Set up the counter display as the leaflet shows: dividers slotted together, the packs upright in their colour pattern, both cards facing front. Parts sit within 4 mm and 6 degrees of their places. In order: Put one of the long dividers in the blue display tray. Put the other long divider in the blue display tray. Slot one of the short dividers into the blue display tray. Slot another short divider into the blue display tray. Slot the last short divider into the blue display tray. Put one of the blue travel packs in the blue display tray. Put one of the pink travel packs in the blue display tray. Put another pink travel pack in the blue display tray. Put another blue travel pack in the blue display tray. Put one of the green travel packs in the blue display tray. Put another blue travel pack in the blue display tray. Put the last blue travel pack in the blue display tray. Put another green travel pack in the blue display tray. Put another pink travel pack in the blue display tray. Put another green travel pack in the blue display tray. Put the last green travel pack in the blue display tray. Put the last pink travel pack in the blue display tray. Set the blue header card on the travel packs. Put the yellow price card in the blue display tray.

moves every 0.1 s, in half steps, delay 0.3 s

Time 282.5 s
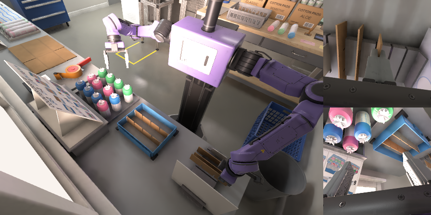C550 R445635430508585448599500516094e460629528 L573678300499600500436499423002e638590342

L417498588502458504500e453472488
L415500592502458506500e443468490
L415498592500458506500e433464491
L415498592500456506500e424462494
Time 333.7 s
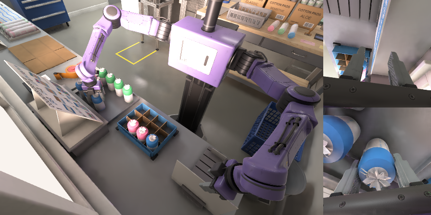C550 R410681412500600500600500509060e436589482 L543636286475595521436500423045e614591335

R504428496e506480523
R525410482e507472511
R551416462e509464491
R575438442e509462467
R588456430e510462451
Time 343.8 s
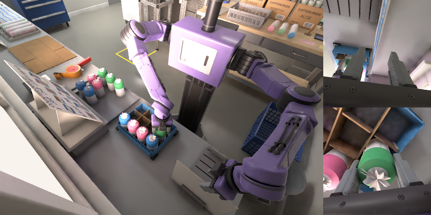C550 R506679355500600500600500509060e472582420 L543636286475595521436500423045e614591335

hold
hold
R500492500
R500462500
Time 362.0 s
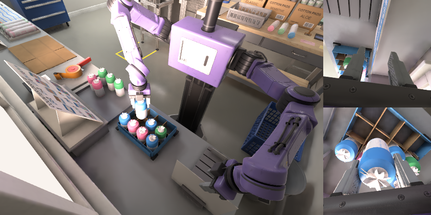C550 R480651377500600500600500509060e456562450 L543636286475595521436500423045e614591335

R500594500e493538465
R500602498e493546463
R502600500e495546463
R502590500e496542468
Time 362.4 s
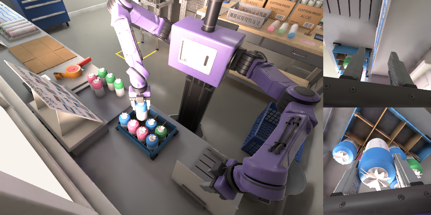C550 R480657377500600500600500509060e456564447 L543636287475595521436500423045e614591335

R500566502e498532476
R500542502e499522484
R500520500
R500508500500500500510
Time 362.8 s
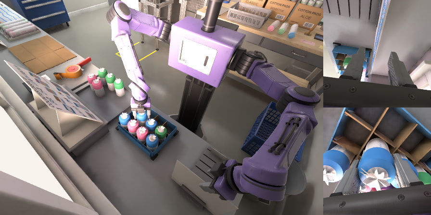C550 R481675377500600501600500509060e455572440 L543636286475595521436500423045e614591335

R500500500500500500507
R500492500
R500462500
R500426502
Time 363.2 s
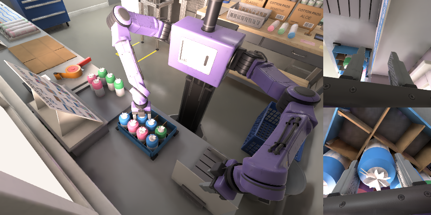C550 R481681377500600500600500509066e455575438 L543636286475595521436500423045e614591335

R493400514e494452550
R482398531500500500508e489452567
R464426557e475466584
R443462584e466482598
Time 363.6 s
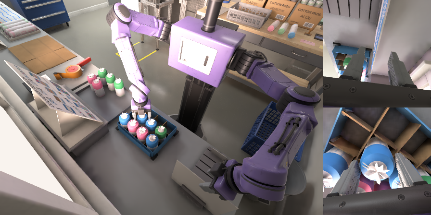C550 R480675377500600500600500509067e455571441 L543636286475595521436500423045e614591335

R432492599e460498607
R430506605e461510611
R432512605e467520616
R434512605e473528620
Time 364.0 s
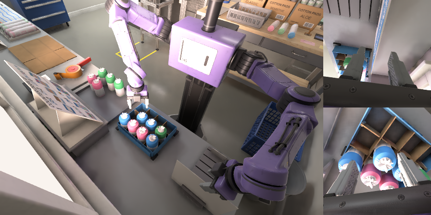C550 R475660386500600499600500509075e451564456 L543636286475594521436500423045e614591335

R434512607e480538625
R432512607e488550631
R432512607e498568636
R434512603e505600639
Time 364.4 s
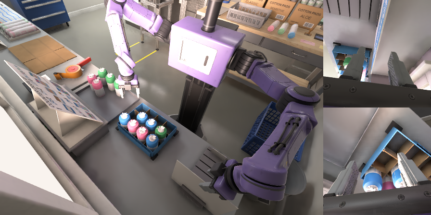C550 R461661405500600499600500509075e444568478 L543636286475595521436500423045e614591335

R450510580e507620615
R466508558e509656587
R477506540504498502500e516678553
R479508537e527664538
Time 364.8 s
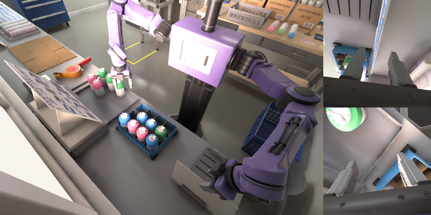C550 R448663425501600499600499509075e443581505 L543636286475595521436500423045e614591335

R477508538e534614531
R472508546e536568529
R468506552e538544533
R468506548e532526531
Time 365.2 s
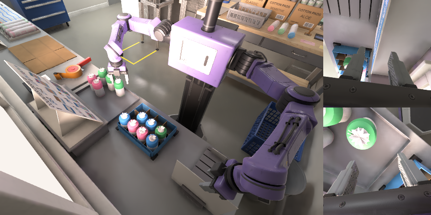C550 R444664433501600499600499510075e446613518 L543636287475595521436500423045e614591335

R480504531e519510519
Re505500508
hold
hold
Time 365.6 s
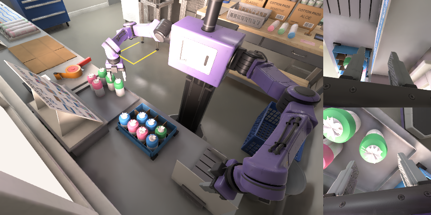C550 R438665441500600499600500510075e454624524 L543636286475595521436500423045e614591335

R500526502
R500554504
R500568502
R500562500e516532503
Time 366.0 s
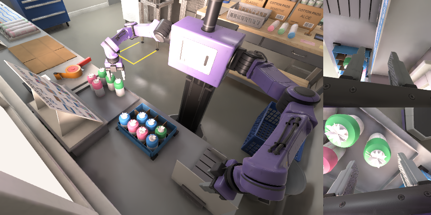C550 R437666443500600500600500510075e454624525 L543636286475595521436500423045e614591335

R500548500
R502534500
R502518500
hold
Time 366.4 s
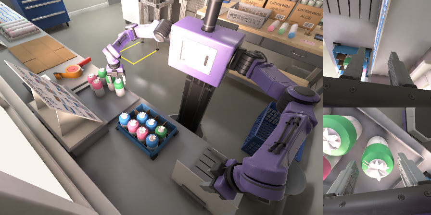C550 R436675444500600500600500510075e456628525 L543636286475595521436500423045e614591335

hold
R500500500500500500481
hold
hold
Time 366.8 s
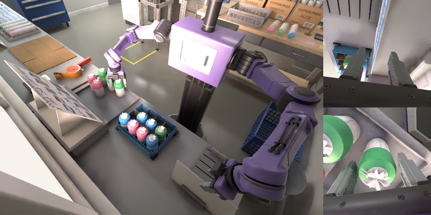C550 R437681444500600500600500510075e457630525 L543636286475595521436500423045e614591335

hold
R500494500500500500495
R500466500
R502434496
R512416479
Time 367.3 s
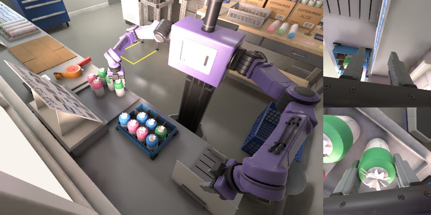C550 R437681444500600500600500510060e457630525 L543636286475595521436500423045e614591335

R523420458
R537438431
R547458413e436322425
R551470406e452314398
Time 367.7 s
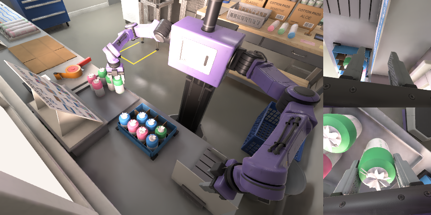C550 R437671443500600500600500510060e454624524 L543636287475595521436500423045e614591335

R554474400e473342382
R556474398e489376377
R556474400
R554474400
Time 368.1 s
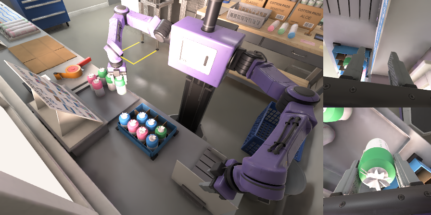C550 R444662431499600501600501509060e442594510 L543636286475595521436500423045e614591335

R554474400
R556474400e520460393
R555474404e524472402
R546478417
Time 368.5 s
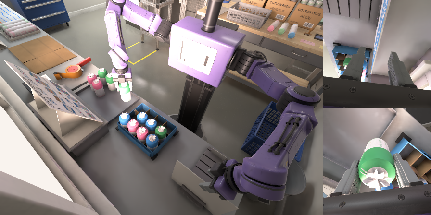C550 R455657410500600501600500510060e442573487 L543636286475595521436500423045e614591335

R535482436
R519490463
hold
hold
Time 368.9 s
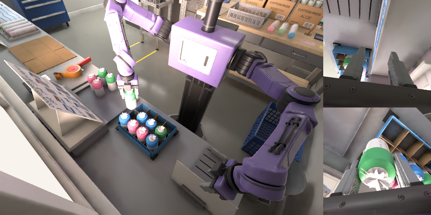C550 R466652392500600501600500510060e446566467 L543636286475595521436500423045e614591335

hold
hold
R500532500
R500566500
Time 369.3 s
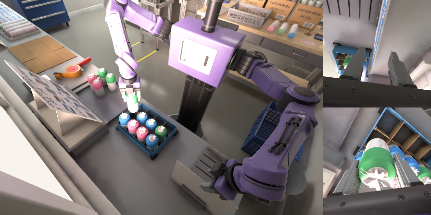C550 R468651387500600500600500510060e448565463 L543636286475595521436500423045e614591335

R498594500e486538471
R498602500e484546469
R498600500498502500500e486546469
R500588502e492540471
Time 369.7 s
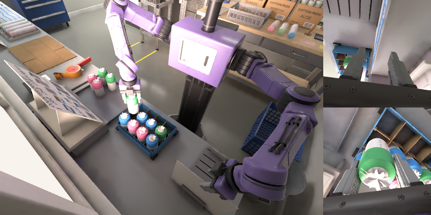C550 R468657387500600501600500510060e448567461 L543636286475595521436500423045e614591335

R500566502
R500544502
R500520500
R500508500500500500510
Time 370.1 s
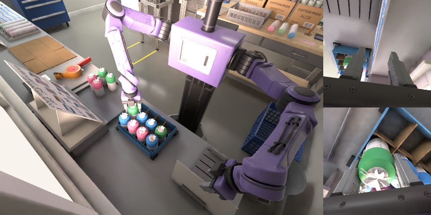C550 R468675387500600500600500509060e445575455 L543636286475595521436500423045e614591335

R500500500500500500507
R500500500
hold
R500494500
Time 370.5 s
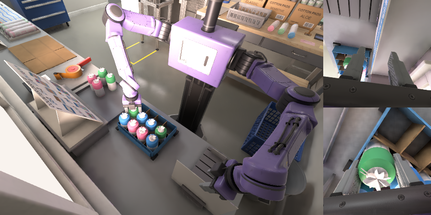C550 R468681387500600500600500509066e445578453 L543636286475595521436500423045e614591335

R500464500
R500428500e502468528
R498400502e503458540
R491394509500500500508e504458548
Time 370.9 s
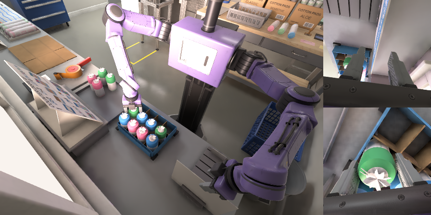C550 R468681387500600500600500509067e445578453 L543636286475595521436500423045e614591335

R465422531e495474564
R436458553e482498583
R414490570e475518592
R408506577e477530594
